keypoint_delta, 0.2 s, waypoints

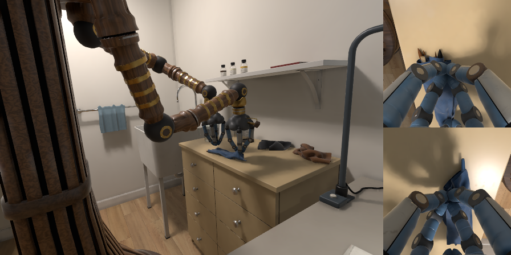R 221 294 922, 3 100 8, -97 1 26, 3, tips 0 -11 181, 14 1 181, 0 12 181, -10 -1 181. L 119 292 1074, 8 100 -1, 26 -1 97, 2, tips 0 10 180, 11 -1 180, 0 -11 180, -11 0 181. Base. Camera 494, -1 18 98, 100 7 0

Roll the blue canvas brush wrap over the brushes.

R500500500496500501504500499t500516491i478499487m501477487r523501486 L500500500499500495501500504t500495497i492500496m500509496r508500496 B500500500
